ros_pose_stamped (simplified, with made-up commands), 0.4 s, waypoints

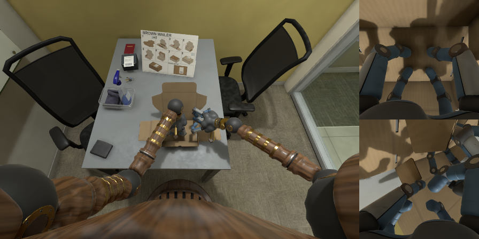R 584 -89 84, 45 63 -63, 38 51 77, 7, tips 0 8 174, 35 0 132, 0 34 132, -34 0 132. L 539 29 21, 0 0 -100, -72 70 0, 54, tips 0 36 179, 36 -1 179, 0 -37 178, -37 -1 179. Base. Head 1 62. Camera 95 -1 1005, 47 1 -88, 2 -100 0
right_pose: {position: {x: 0.5840, y: -0.0891, z: 0.0839}, orientation: {x: 0.280, y: 0.860, z: 0.408, w: 0.127}}
right_gripper: {position: 0.0069}
right_thumb: {thumb_x: 0.0000, thumb_y: 0.0078, thumb_z: 0.1744}
right_index: {index_x: 0.0346, index_y: 0.0002, index_z: 0.1321}
right_middle: {middle_x: 0.0000, middle_y: 0.0344, middle_z: 0.1320}
right_ring: {ring_x: -0.0343, ring_y: 0.0001, ring_z: 0.1320}
left_pose: {position: {x: 0.5391, y: 0.0292, z: 0.0208}, orientation: {x: 0.388, y: -0.922, z: -0.001, w: 0.001}}
left_gripper: {position: 0.0536}
left_thumb: {thumb_x: 0.0000, thumb_y: 0.0365, thumb_z: 0.1787}
left_index: {index_x: 0.0363, index_y: -0.0015, index_z: 0.1787}
left_middle: {middle_x: -0.0002, middle_y: -0.0367, middle_z: 0.1785}
left_ring: {ring_x: -0.0370, ring_y: -0.0006, ring_z: 0.1787}
base: {forward: 0.0000, left: 0.0000, turn_left: 0.000}
head: {pan: 0.018, tilt: 1.084}

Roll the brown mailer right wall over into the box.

right_pose: {position: {x: 0.5830, y: -0.0901, z: 0.0768}, orientation: {x: 0.279, y: 0.863, z: 0.401, w: 0.129}}
right_gripper: {position: 0.0250}
right_thumb: {thumb_x: 0.0000, thumb_y: -0.0109, thumb_z: 0.1844}
right_index: {index_x: 0.0347, index_y: 0.0002, index_z: 0.1320}
right_middle: {middle_x: -0.0009, middle_y: 0.0344, middle_z: 0.1320}
right_ring: {ring_x: -0.0344, ring_y: 0.0001, ring_z: 0.1319}
left_pose: {position: {x: 0.5381, y: 0.0298, z: 0.0099}, orientation: {x: 0.390, y: -0.921, z: -0.001, w: 0.001}}
left_gripper: {position: 0.0615}
left_thumb: {thumb_x: 0.0000, thumb_y: 0.0396, thumb_z: 0.1782}
left_index: {index_x: 0.0398, index_y: -0.0006, index_z: 0.1798}
left_middle: {middle_x: 0.0002, middle_y: -0.0415, middle_z: 0.1807}
left_ring: {ring_x: -0.0389, ring_y: 0.0014, ring_z: 0.1798}
base: {forward: 0.0001, left: 0.0000, turn_left: 0.000}
head: {pan: 0.019, tilt: 1.084}
